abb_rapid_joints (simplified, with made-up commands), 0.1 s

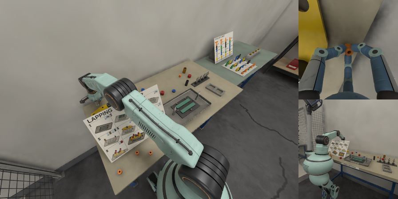R joints -15 63 45 -2 52 28, 703 199 33, 22 6 -97, 96 -20 20, 14, tips 0 -13 146, 14 8 146, -14 7 145. Torso joints 287. Base. Camera 35 166 694, 53 -37 -77, -57 -82 0
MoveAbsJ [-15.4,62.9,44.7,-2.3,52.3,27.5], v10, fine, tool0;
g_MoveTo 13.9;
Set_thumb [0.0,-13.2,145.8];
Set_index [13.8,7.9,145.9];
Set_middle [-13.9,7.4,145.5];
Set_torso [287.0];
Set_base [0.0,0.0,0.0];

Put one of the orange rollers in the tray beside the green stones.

MoveAbsJ [-15.4,59.3,47.6,-2.2,53.0,27.4], v150, fine, tool0;
g_MoveTo 0.0;
Set_thumb [0.0,-3.4,141.0];
Set_index [1.0,0.5,139.1];
Set_middle [-1.9,0.7,138.7];
